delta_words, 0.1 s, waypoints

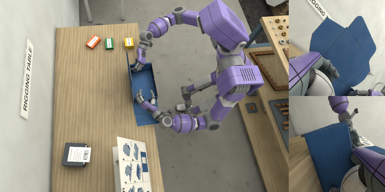R 7 1217 719, -60 72 -35, 32 -19 -93, 13, tips 16 35 122, 20 65 125, 4 62 126, -13 61 122. L 84 1164 524, -11 11 99, 95 29 7, 53, tips 21 -15 125, 21 -83 125, 4 -83 125, -9 -86 122. Base. Camera 2108, 6 92 39, 100 -6 0

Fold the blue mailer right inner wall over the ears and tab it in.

R left 1 down 3 near 2 tipaway 7 cw 6 tipleft 1 close 13t502521491i500484494m501489495r501494498 L down 11 away 2 tipaway 1 tipright 1 open 4t494504500i500500500m500501500r496502500 B499500500
